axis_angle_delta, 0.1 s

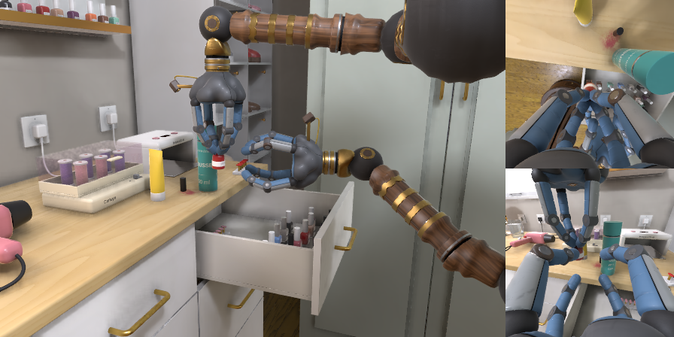R 665 18 299, 77 64 0, 45 -54 -71, 61, tips 0 -40 179, 40 0 179, 0 40 179, -40 0 179. L 701 91 338, 1 1 -100, 98 -18 1, 4, tips 0 11 179, 11 0 179, 0 -12 179, -13 1 179. Camera -99 684 532, 73 -64 -24, -66 -75 0

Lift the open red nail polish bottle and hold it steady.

right position: 0.0 0.0 0.0; gripper: 6.1; thumb: 0.0 0.0 0.1; index: 0.0 0.0 0.1; middle: 0.0 0.0 0.1; ring: 0.0 0.0 0.1
left position: -0.3 -3.7 1.2; rotation: -0.16 0.08 0.98 2.6; gripper: 0.0; thumb: 0.0 -1.1 -0.6; index: -1.6 0.0 -1.0; middle: 0.0 1.6 -0.9; ring: 1.7 0.0 -1.0
